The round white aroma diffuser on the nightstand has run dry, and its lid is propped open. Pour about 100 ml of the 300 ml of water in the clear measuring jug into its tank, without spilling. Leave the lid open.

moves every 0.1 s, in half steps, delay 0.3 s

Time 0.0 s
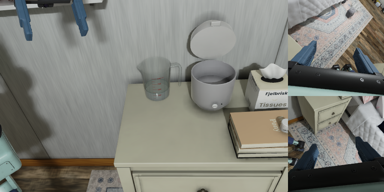C540 R404564258563567540576458450094e308514279 L454548358523566428416476451094e366509388

hold
L502500499
L509504500496498502500
L522510501493494503500
L538520502485490507500
L556532503480484509500
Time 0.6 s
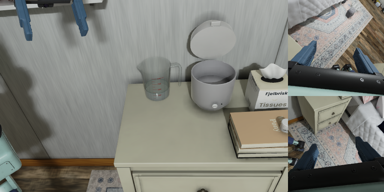C540 R404564258563567540576458450094e308514279 L454548358523565428416476451094e366509388

L572544505474476512500e561502514
L590560510472470515500e576504514
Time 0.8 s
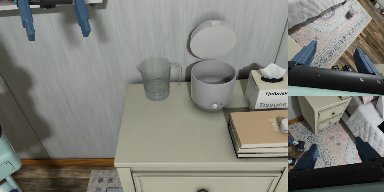C540 R404564258563567540576458450094e308514279 L456549358524564427418473450094e368509388

L603578515471462519500e589508513
L615598523473454523500e602512502
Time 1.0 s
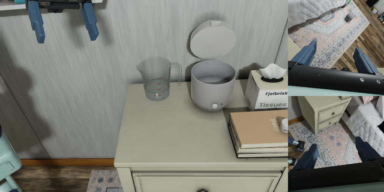C540 R404564258563567540576458450094e308514279 L461552358526560424421468448094e373509389

L621620531477446526500e611516494
L623644543485438529500e619522481
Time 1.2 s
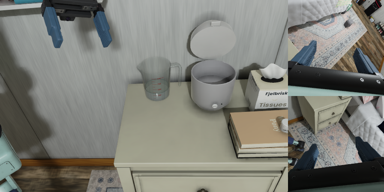C540 R404564258563567540576458450094e308514279 L469558359530555422428460444094e380509390

L616666557492432530500e622528469
L604682574501426532500e621534456
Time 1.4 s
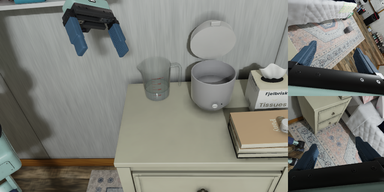C540 R405564258563567540576458450094e308514279 L478566361537551422439451438094e388510390

L587692590512424532500e619540442
L566690608525422531500e611546430
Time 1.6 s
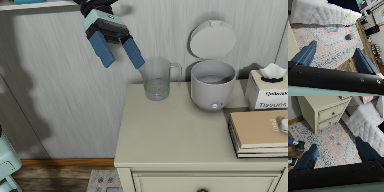C540 R405564258563567540576458450094e308514279 L488578365546552428455444431094e398512388

L546680626535422530500e603550416
L526656640545422526500e589552405
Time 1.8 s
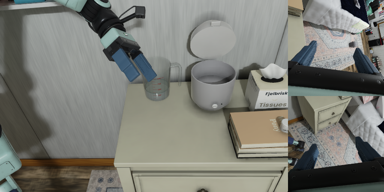C540 R405564258563567540576458450094e308514279 L496593371554557438475441423094e408515384

L508624648553426520500e576554396
L493588650558430516500e562554389
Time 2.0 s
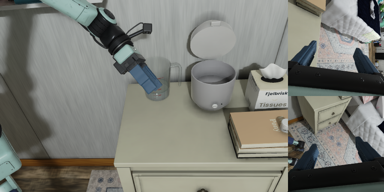C540 R405564258563567540576458450094e308514279 L500608380560566455496446416094e417519378

L485550641559436509500e547556385
L482514625559442504500e532554382
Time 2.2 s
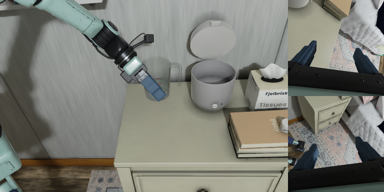C540 R405564258563567540576458450094e308514279 L502619391562575476517458411094e424524370

L484486601556450499500e520554384
L486464576550458495500e509550388
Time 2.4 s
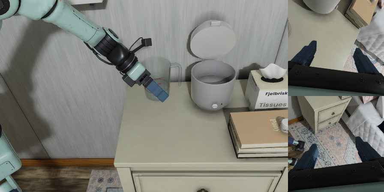C540 R405564258563567540576458450094e308514279 L501625403561579500535473410094e428528362

L490452555544466491500
L494446536536472488500
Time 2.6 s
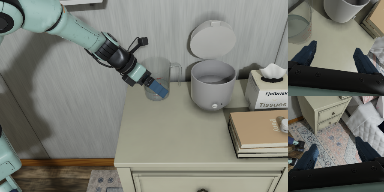C540 R405564258563567540576458450094e308514279 L499625412559578520548487413094e430532353

L496446521532478488500
L498452510526482488500
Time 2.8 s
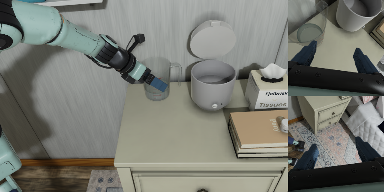C540 R405564258563567540576458450094e308514279 L498622417558573536556497417094e431536344

L498460505519486489500
L498472501
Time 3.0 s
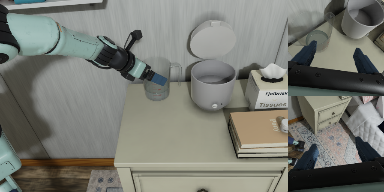C540 R405564258563567540576458450094e308514279 L498617419557568546561502421094e430538338

L498484501506496495500
L500492500504498498500
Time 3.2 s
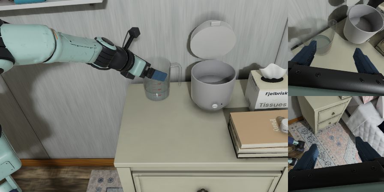C540 R405564258563567540576458450094e308514279 L498614420557563553565505424094e429541333

hold
hold
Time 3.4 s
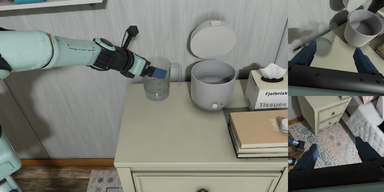C540 R405564258563567540576458450094e308514279 L498612420557561555566505425094e428542331

hold
L502506504500500500462
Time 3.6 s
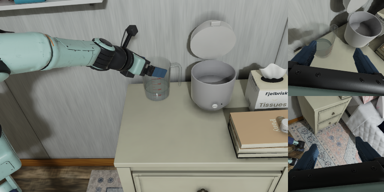C540 R405564258563567540576458450094e308514279 L498612420557560556567506426094e428542331

L507510510
L514520520
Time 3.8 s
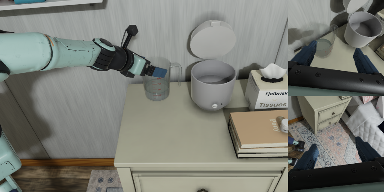C540 R405564258563567540576458450094e308514279 L498612420557560556567506426094e428542331

L519528529
L527540540500498500500
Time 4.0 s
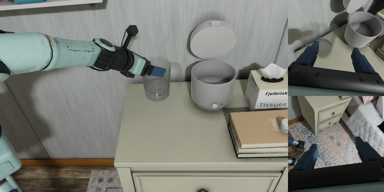C540 R404564258563567540576458450094e308514279 L498612420557560556567506426056e429543331

L534548546
L541554552
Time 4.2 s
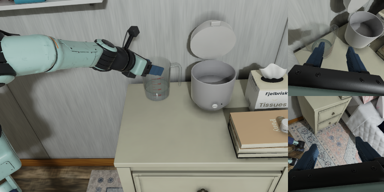C540 R404564258563567540576458450094e308514279 L499614422557560556567506426056e431545332

L544554553
L541550547
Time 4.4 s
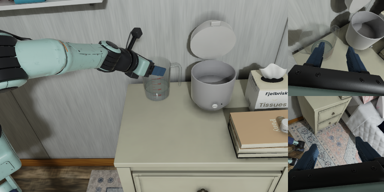C540 R404564258563567540576458450094e308514279 L502618425557560556567506426056e435549334

L537542538
L528530529
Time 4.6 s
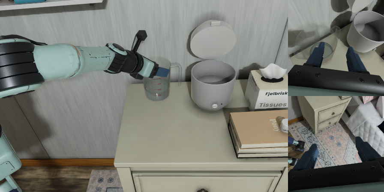C540 R405564258563567540576458450094e308514279 L505622430557560557567506426056e440554337

L520522520
hold
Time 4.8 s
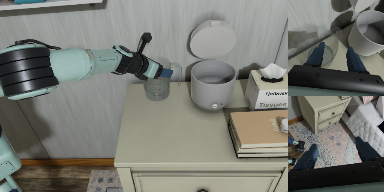C540 R405564258563567540576458450094e308514279 L508626433557560557567506426056e443557341

hold
hold
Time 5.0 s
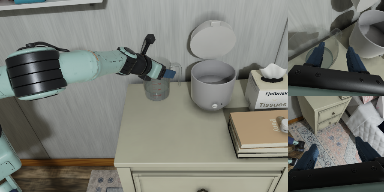C540 R405564258563567540576458450094e308514279 L510628435557560556567506426056e445560343

L500500500500500500460
L500500500500500500460
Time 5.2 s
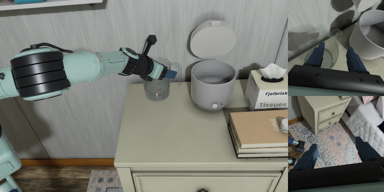C540 R405564258563567540576458450094e308514279 L511628436557560556567506426056e446560343

L500500500500500500460
L500500500500500500477
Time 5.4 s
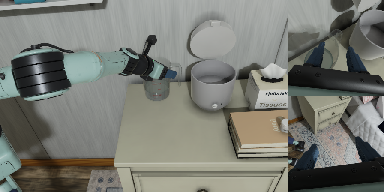C540 R405564258563567540576458450094e308514279 L511628436557560556567506426054e446560343

hold
hold
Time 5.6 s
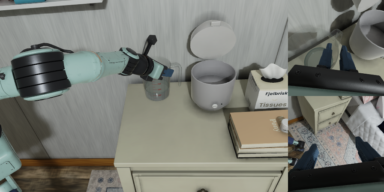C540 R405564258563567540576458450094e308514279 L511628436557560556567506426014e446560343

hold
L499500498500504500500
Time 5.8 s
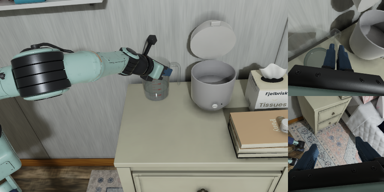C540 R405564258563567540576458450094e308514279 L511629436557560556567506426011e446560343

L498498496500508500500
L495500494500516500500
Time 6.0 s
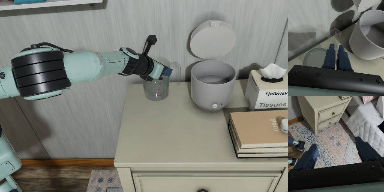C540 R405564258563567540576458450094e308514279 L511629436557560556567506426011e446560343

L493500490501524502500
L488500488503534501500e507532492
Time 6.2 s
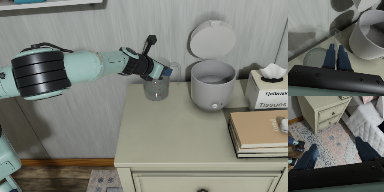C540 R405564258563567540576458450094e308514279 L511629435558560555566505425011e446561343

L485500487503540501500e511532500
L484500485502546499500e513532509
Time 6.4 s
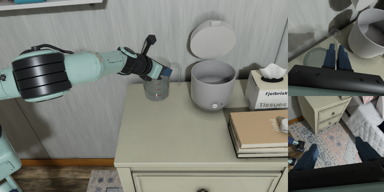C540 R405564258563567540576458450094e308514279 L511629435561561552562505421011e446561343

L483500486502550499500e514522522
L481500487502550499500e516516535
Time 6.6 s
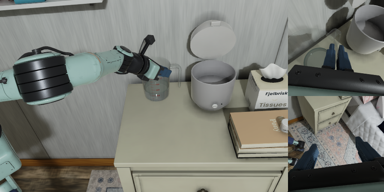C540 R405564258563567540576458450094e308514279 L509629433565561545553505416011e446564342

L479500488502550499500e517512543
L479500488502550499500e518512549
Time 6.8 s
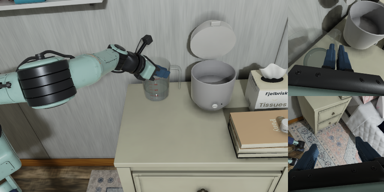C540 R405564258563567540576458450094e308514279 L508629432571561536542506409011e448566344

L477500488502550499500e518512555
L478500490499550498500e518512560
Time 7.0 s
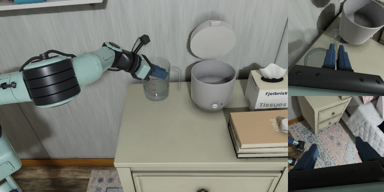C540 R404564258563567540576458450094e308514279 L507629431575561527529506405011e449566347

L477500493499550498500e516512565
L480498494499546498500e515514561
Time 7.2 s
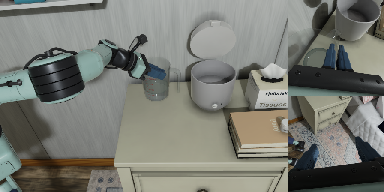C540 R405564258563567540576458450094e308514279 L505629430578561516516506401011e450567351

L480498496501540497500
L486498498501530497500
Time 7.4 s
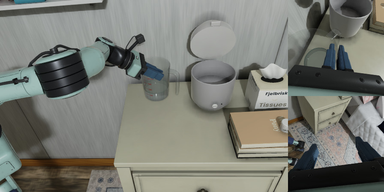C540 R404564258563567540576458450094e308514279 L503629429579561505503506400011e451568356

L491498500501522497540
L496500500499512498540
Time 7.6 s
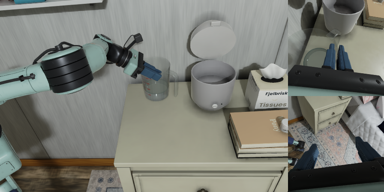C540 R404564258563567540576458450094e308514279 L501629429579561496491505401010e452569360

L498500501500506500540
L500502500500502500516
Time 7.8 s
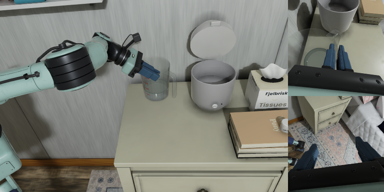C540 R405564258563567540576458450094e308514279 L501628429579560491484506401010e453570363

hold
hold
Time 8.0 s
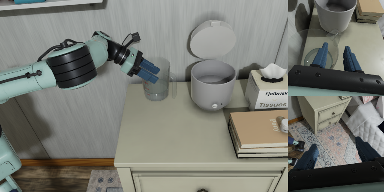C540 R404564258563567540576458450094e308514279 L500628429579560489482506402050e453570364

L500498500
L498496501500496500500
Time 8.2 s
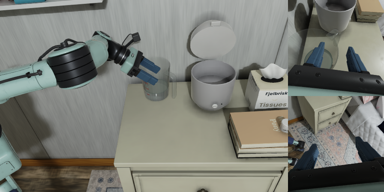C540 R405564258563567540576458450094e308514279 L500628429579560489482506402056e453570364

L498492501500492500500
L495480502499484498500
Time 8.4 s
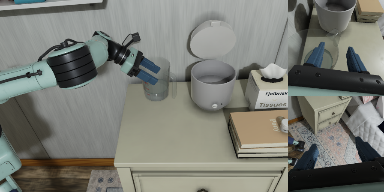C540 R405564258563567540576458450094e308514279 L500628429579560489482506402056e453570364

L491468504498476496500
L487450501498466496500e481458447
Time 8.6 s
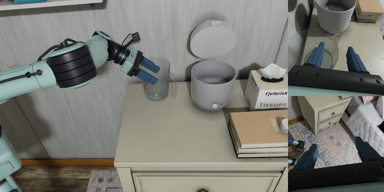C540 R405564258563567540576458450094e308514279 L500628429579560490483506402056e453569363

L487438495498460496500e472452427
L495434480498454496500e461450404
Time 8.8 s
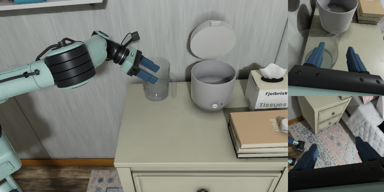C540 R405564258563567540576458450094e308514279 L500626429580559494489506401056e452567362

L503442463499452494477e451456386
L516464447499450494500e446474375
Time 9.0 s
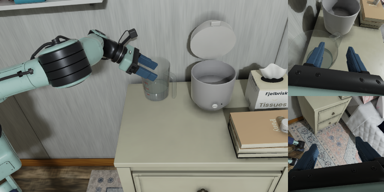C540 R405564258563567540576458450094e308514279 L499622429581559502499505400056e450564357

L522492437499450494500e442496372
L528522437498450495500e447520381
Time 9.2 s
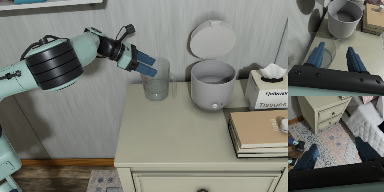C540 R404564258563567540576458450094e308514279 L499617427581558512512505401055e447560348

L528546441498450495500
L522566457499450494500
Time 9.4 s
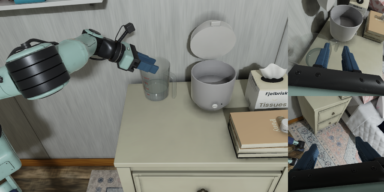C540 R405564258563567540576458450094e308514279 L500615422579556523525504403033e443558338

L516578473499452494500
L509580491499456494500
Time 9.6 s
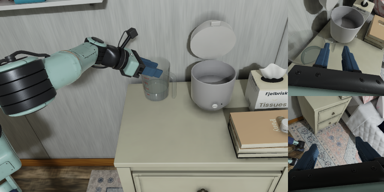C540 R405564258563567540576458450094e308515279 L503618417576556533538503408033e439561330

L501574506498462496500e498566472
L499556512498472496500e503562481
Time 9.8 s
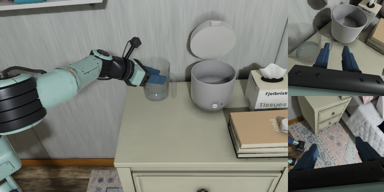C540 R404564258563567540576458450094e308515279 L504623415572554543550502413033e436565324

L497538512499482498500e503550488
L497522508
